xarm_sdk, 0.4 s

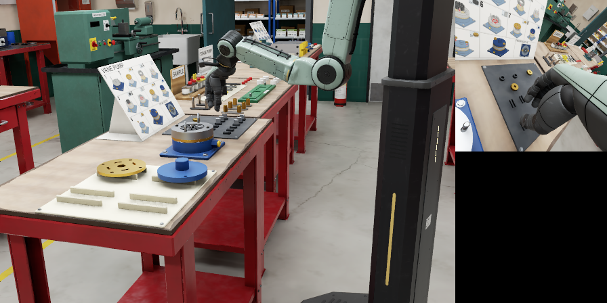R 583 -1 118, 4 -2 -100, 82 -58 5, 26, tips 20 34 149, 30 78 150, 8 79 150, -13 48 80. Base. Camera -507 1352 490, 58 -76 -30, -80 -60 -2
arm.set_servo_cartesian([583.0, -0.7, 118.0, 177.3, -0.5, 54.7])
arm.set_gripper_position(190)
arm.move_thumb(19.7, 33.7, 148.8)
arm.move_index(30.5, 78.4, 150.1)
arm.move_middle(8.0, 78.6, 149.9)
arm.move_ring(-13.4, 48.4, 79.7)
base.move(0.0, 0.0, 0.0)

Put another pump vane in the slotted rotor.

arm.set_servo_cartesian([601.8, -107.4, 80.3, 176.8, -0.5, 31.9])
arm.move_thumb(19.6, 33.7, 148.9)
arm.move_index(30.5, 78.2, 150.1)
arm.move_middle(7.9, 78.1, 149.9)
arm.move_ring(-13.4, 48.5, 79.8)
